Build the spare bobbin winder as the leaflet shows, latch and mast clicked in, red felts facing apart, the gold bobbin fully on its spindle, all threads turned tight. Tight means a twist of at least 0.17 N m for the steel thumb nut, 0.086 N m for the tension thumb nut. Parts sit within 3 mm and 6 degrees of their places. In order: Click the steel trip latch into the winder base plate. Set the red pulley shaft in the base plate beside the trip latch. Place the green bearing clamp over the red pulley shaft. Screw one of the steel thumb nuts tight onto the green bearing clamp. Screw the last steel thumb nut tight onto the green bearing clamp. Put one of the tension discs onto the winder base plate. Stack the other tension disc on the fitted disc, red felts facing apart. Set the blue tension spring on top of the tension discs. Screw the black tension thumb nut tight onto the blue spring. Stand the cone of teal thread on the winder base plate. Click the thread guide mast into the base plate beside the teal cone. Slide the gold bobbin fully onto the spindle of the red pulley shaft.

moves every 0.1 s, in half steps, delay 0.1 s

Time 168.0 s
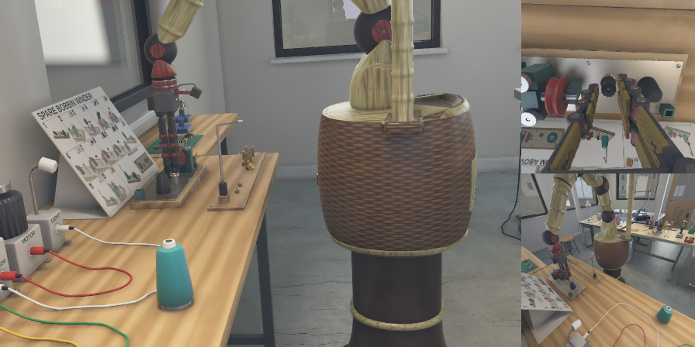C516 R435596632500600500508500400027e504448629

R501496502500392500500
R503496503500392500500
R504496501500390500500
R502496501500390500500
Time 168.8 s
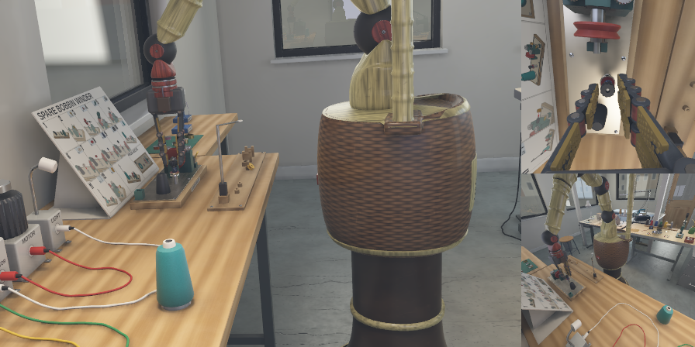C516 R435596632500600500600500502027e504448629

hold
R506496502500500500500
hold
hold
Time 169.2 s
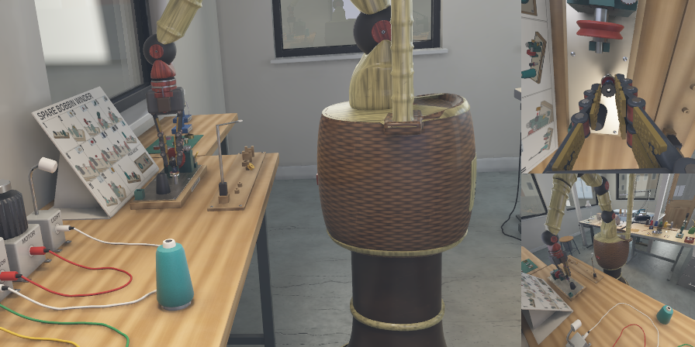C516 R435596632500600500600500503020e504448629

hold
R506496502500546500500
R506496502500592500500
R506496502500610500500
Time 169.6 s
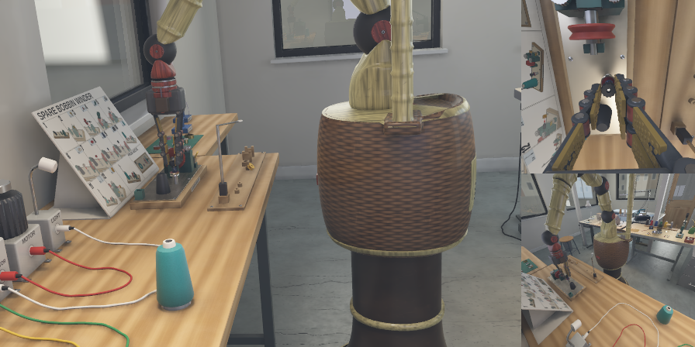C516 R435596632500600500598500480019e504448629

R504496501500612500500
R504496501500610500500
R504496501500610500500
R504496501500610500500
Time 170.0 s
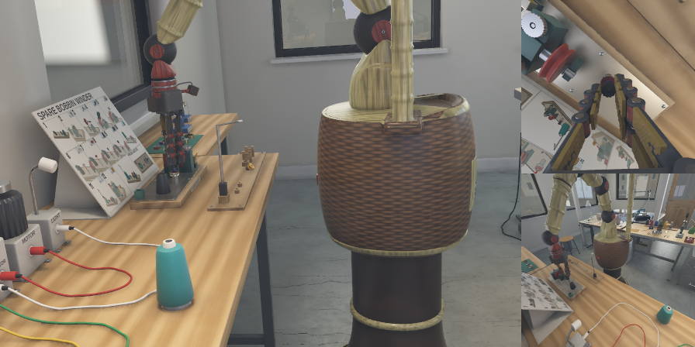C516 R435596632500600500551500414019e504448629

R504496501500610500500
R502496501500610500500
R502496501500608500500
R501496502500608500500
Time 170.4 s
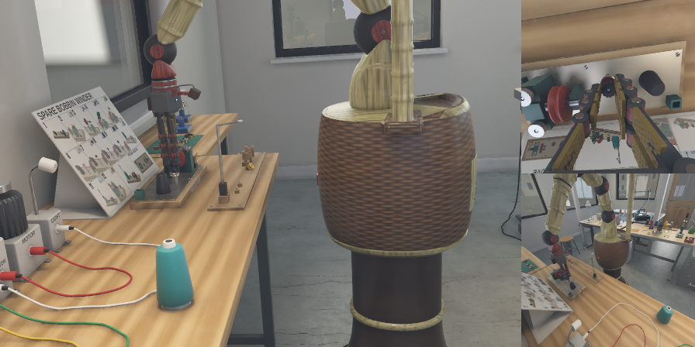C516 R435596632500600500470500405019e504448629

R501496502500610500500
R501496502502610501500
R501496502502610501500
R501496502500608500500
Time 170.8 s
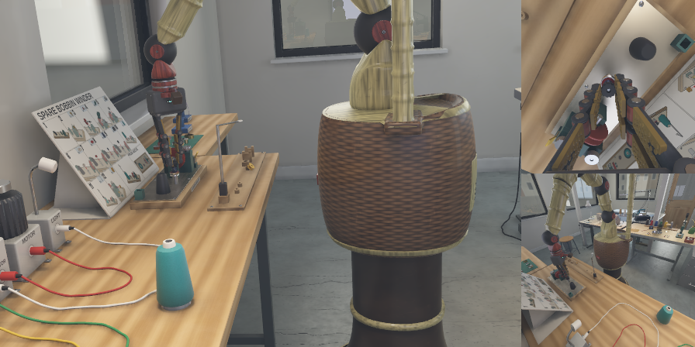C516 R435596632500600500409500458019e504448629

R501496504500608500500
R503496505500610500500
R503496505502610501500
R503496505502610501500
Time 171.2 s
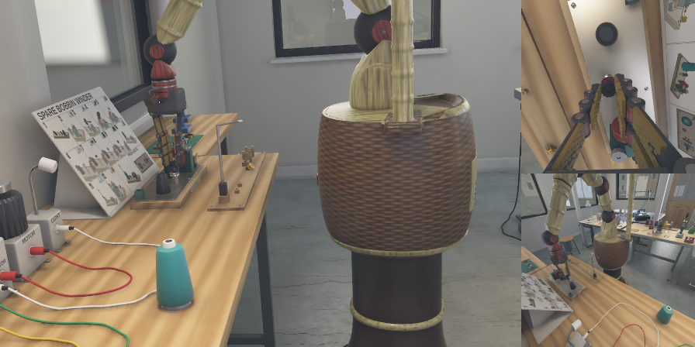C516 R435596632500600500408500539019e504448629

R503496505502608501500
R503496505502608501500
R503496505502602501510
R505496506502564501508
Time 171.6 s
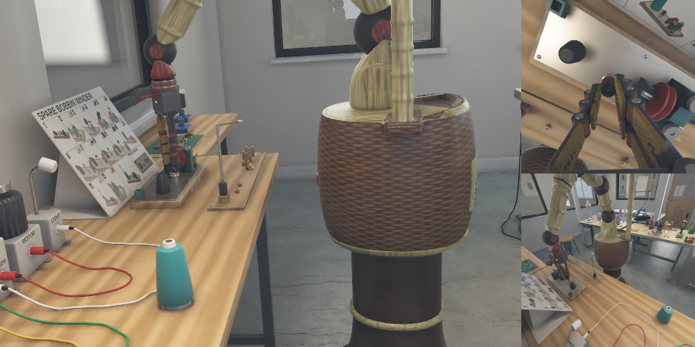C516 R435596632500600500466500594019e504448629

R505496506502516501500
R505496506500458500500
R504498501500412500500
R502498501502394501500
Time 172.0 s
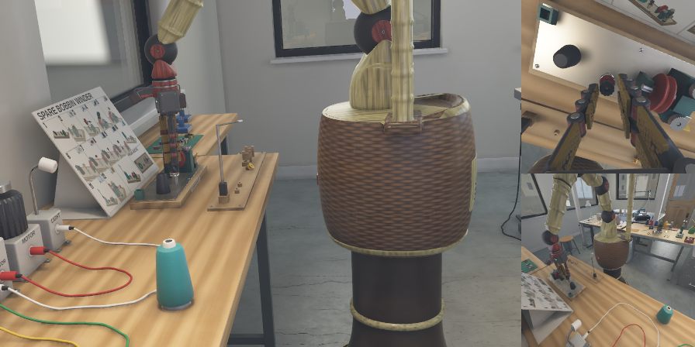C516 R435596633500600499462500592028e504448629

R502498499502390501500
R502496501500390500500
R502496501500390500500
R501496502500390500500
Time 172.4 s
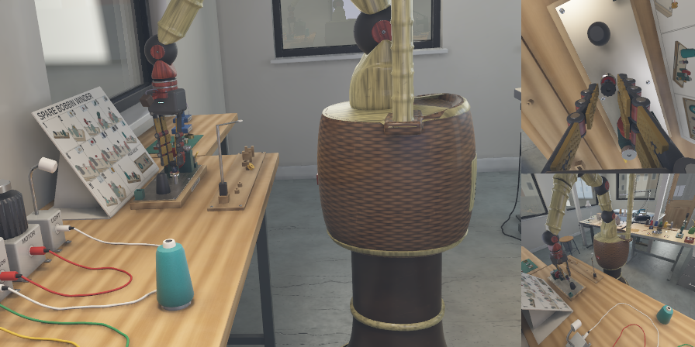C516 R435596632500600500406500533028e504448629

R504496501501390498500
R504496501500390500500
R502496501500390500500
R501496502500392500500
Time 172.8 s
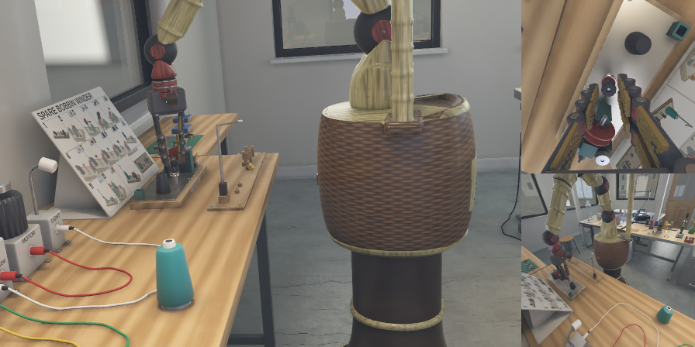C516 R435596632500600500412500452028e504448629

R501498502500392500500
R502498501500390500500
R504496501500390500500
R504496501500390500500
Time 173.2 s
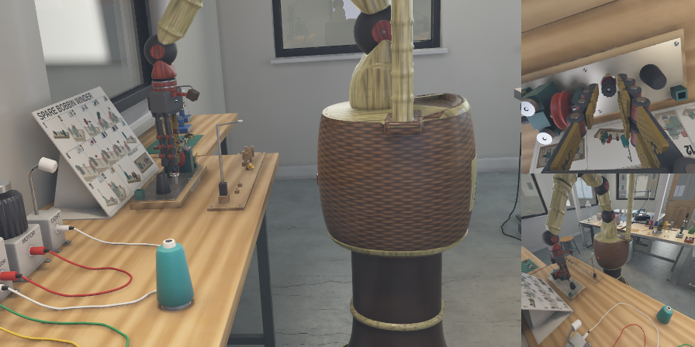C516 R435596632500600500476500403028e504448629

R502496501500390500500
R502496501500390500500
R501496502500392500500
R501498502500392500500
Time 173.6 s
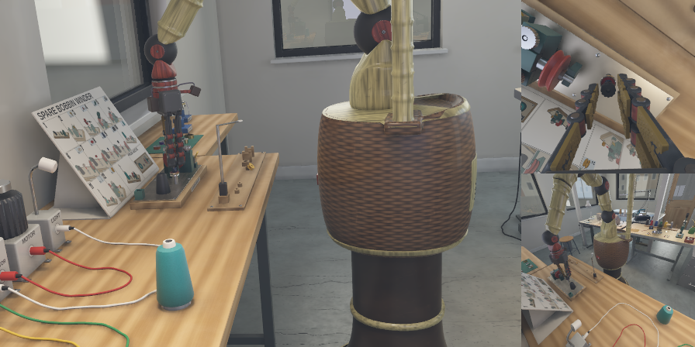C516 R435596632500600500556500417028e504448629

R502498501500390500500
R504496501500390500500
R504496501500398500484
R502496501500438500500
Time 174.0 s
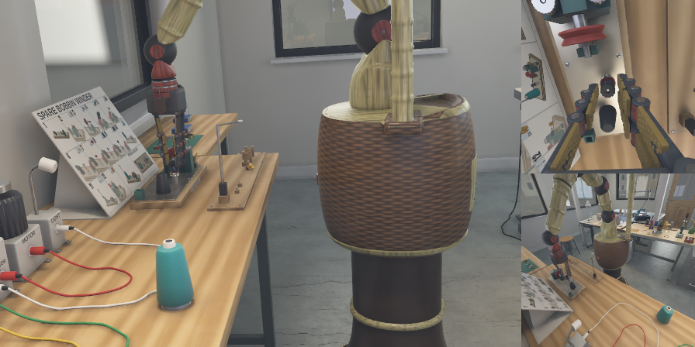C516 R435596632500600500599500485028e504448629

hold
hold
hold
hold
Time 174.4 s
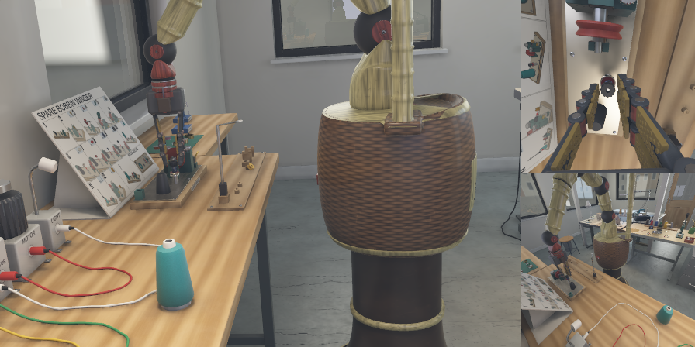C516 R435596632500600500600500503023e504448629

hold
hold
hold
R506498502500546500500
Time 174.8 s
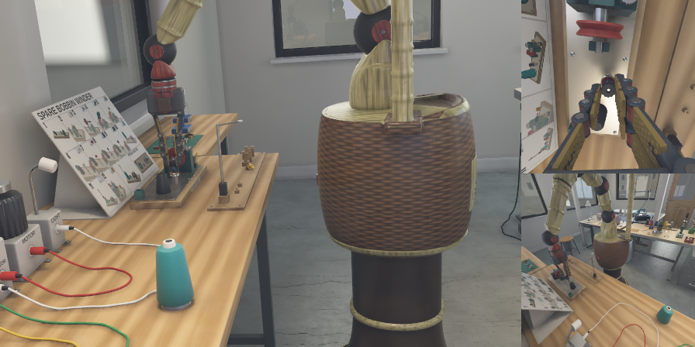C516 R435596632500600500600500503019e504448629

R506498502500592500500
R506498502500608500500
R504498501500610500500
R504498501500610500500
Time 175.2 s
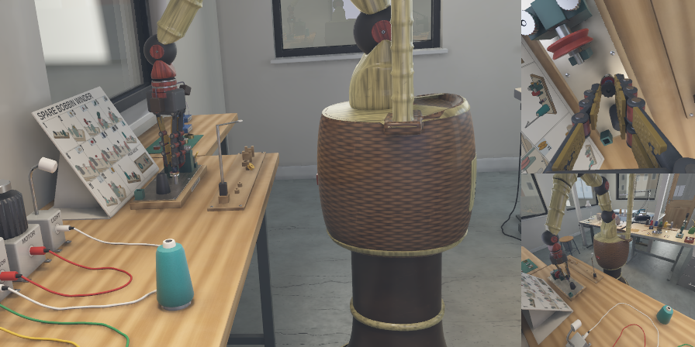C516 R435596632500600500582500442019e504448629

R504498501500610500500
R504498501500610500500
R504498501500610500500
R504498501500608500500
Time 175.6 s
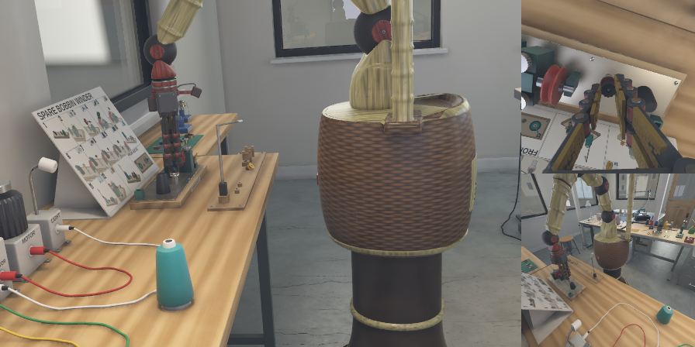C516 R435596632500600500511500401019e504448629

R501498502500608500500
R501498502500610500500
R501498502500610500500
R501498502500608500500
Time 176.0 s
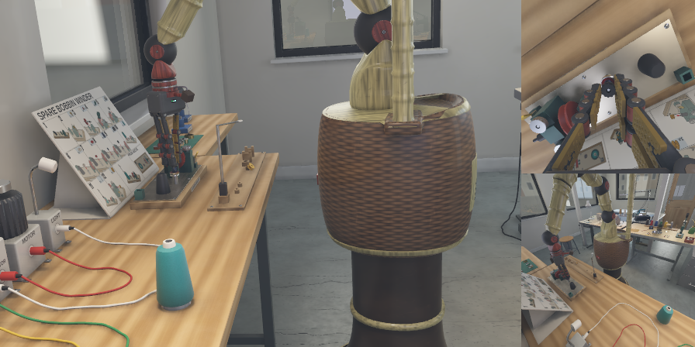C516 R435596632500600500434500425019e504448629

R501498502502608501500
R501498502502610501500
R503498503500610500500
R503498505500610500500
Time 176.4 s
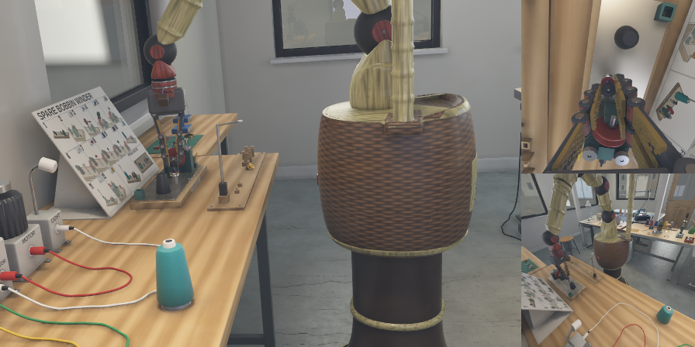C516 R435597632500600500400500498019e504448629

R503498505500608500500
R503498505502608501500
R503498505502610501500
R503498505500610500500
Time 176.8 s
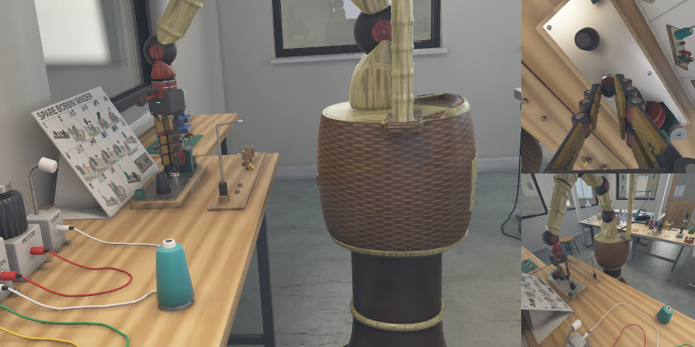C516 R435597632500600500431500572019e504448629

R503498505500602500510
R505498506502564501508
R505498504502516499500
R505498504501456498500
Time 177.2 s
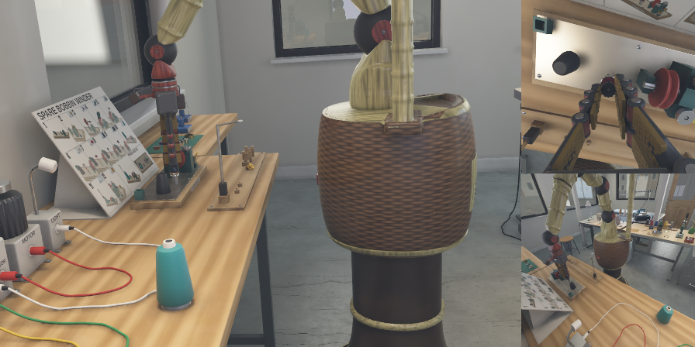C516 R435597632500600500483500599021e504448629

R501496502500412500500
R500496500499394502500
R502496501500390500500
R502496501500390500500
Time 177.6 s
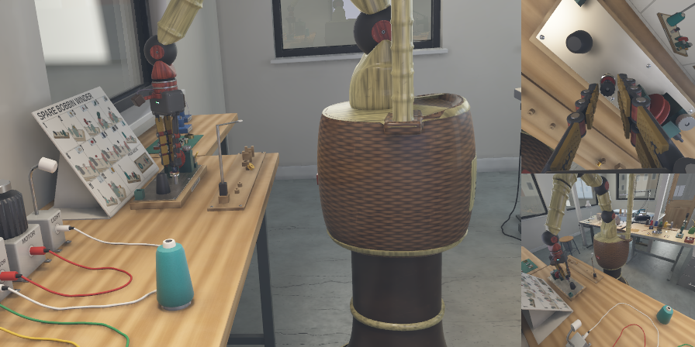C516 R435597632500600500427500569027e504448629

R502496501500390500500
R502496501500390500500
R504496501500390500500
R503496503500390500500
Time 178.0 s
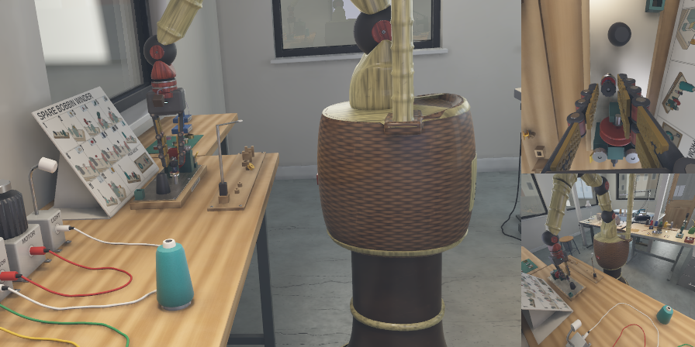C516 R435597632500600500400500492027e504448629

R501498502500390500500
R502498501498390499500
R502496501498390499500
R501496502500392500500
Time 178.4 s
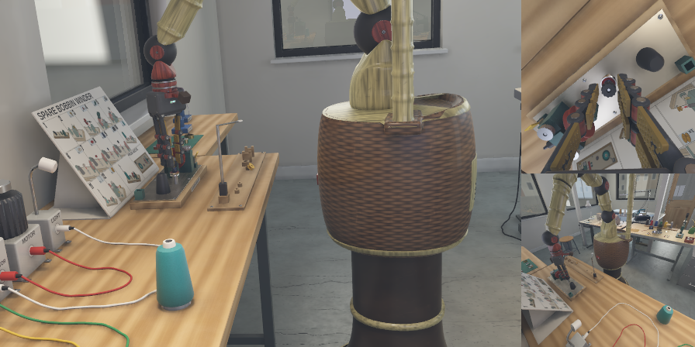C516 R435597632500600500440500420027e504448629

R503496503500392500500
R504498501500390500500
R502496501500390500500
R502496501500390500500
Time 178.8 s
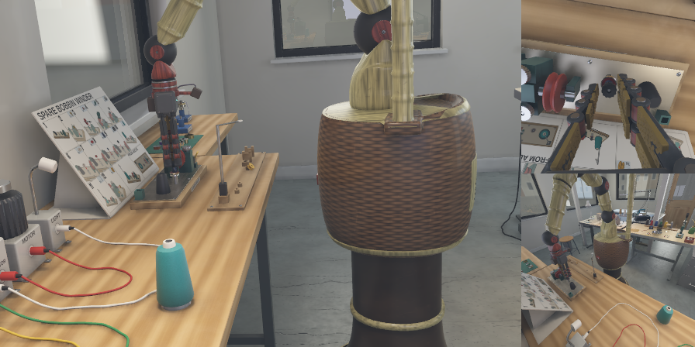C516 R435597632500600500518500402027e504448629

R502496501500390500500
R504498501500390500500
R502498501500390500500
R502496501500392500500
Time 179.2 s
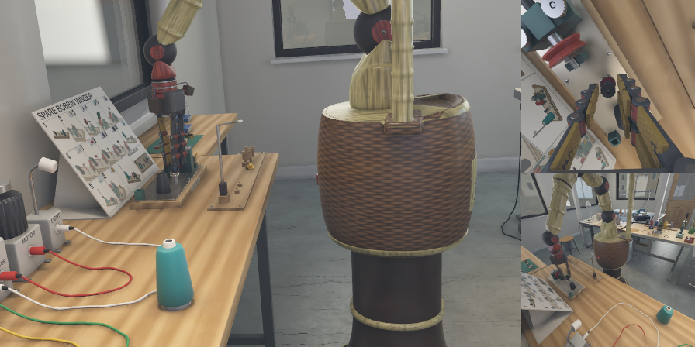C516 R435597632500600501585500448027e504448629

R502496501498400499484
R503496503498438499500
hold
hold
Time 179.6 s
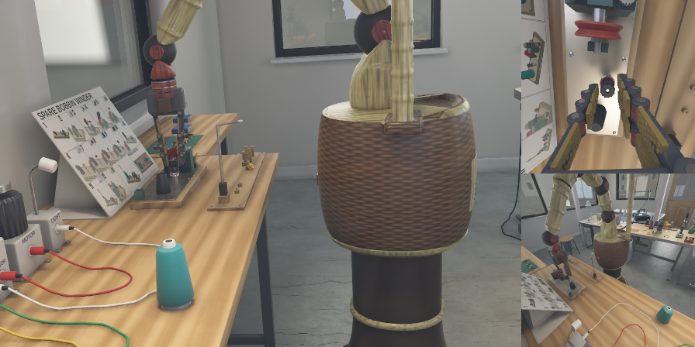C516 R435597632501600500600499504027e503448629

hold
hold
hold
hold
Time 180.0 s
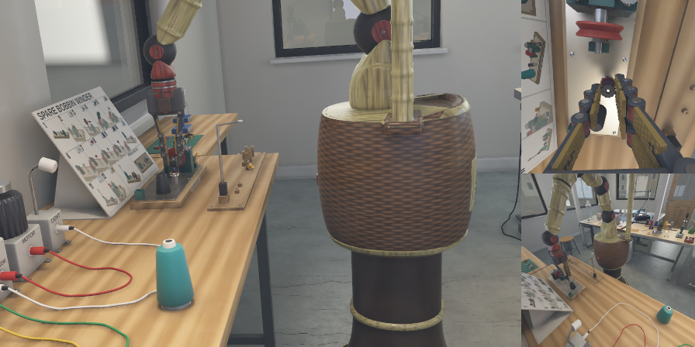C516 R435597632500600500600500503020e504448629

hold
R504498501500546500500
R504498501500592500500
R504498501500608500500
